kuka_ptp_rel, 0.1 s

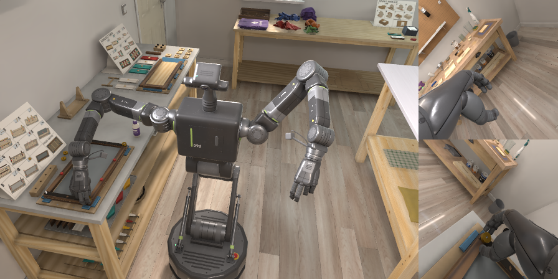R joints 72 105 -82 113 98 -40 -13, 349 -480 58, 1 0 -100, 96 28 1, 31, tips 15 24 124, 23 70 126, 6 70 125, -10 40 66, -22 40 59. L joints 22 147 -27 120 -20 37 146, 331 394 271, 0 0 -100, -95 30 0, 46, tips 15 -16 124, 24 -77 125, 6 -77 125, -10 -40 66, -22 -39 60. Torso joints 294. Base. Camera 1157 217 1119, -77 -15 -62, -19 98 1

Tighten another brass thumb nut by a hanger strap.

R: PTP_REL {A1 1.25, A2 -1.92, A3 -0.46, A4 -3.99, A5 7.07, A6 -4.87, A7 -12.75}
R: GRIP(31.1)
L: GRIP(46.0)
